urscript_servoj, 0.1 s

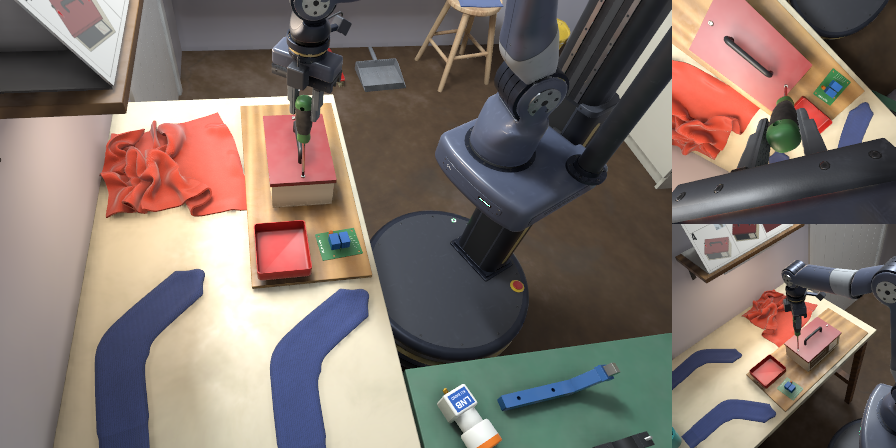R joints 20 28 79 -1 72 127, 492 -161 280, 1 -1 -100, -54 84 -1, 32. Torso joints 501. Base. Camera 857 418 843, -38 -47 -80, -83 55 8
servoj([0.3526, 0.4938, 1.3761, -0.0089, 1.2599, 2.2172])
rq_move(180)
set_torso([0.501])
set_base([0.000, 0.000, 0.0000])

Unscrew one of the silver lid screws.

servoj([0.3477, 0.5026, 1.3780, -0.0142, 1.2528, 1.7220])
rq_move(253)
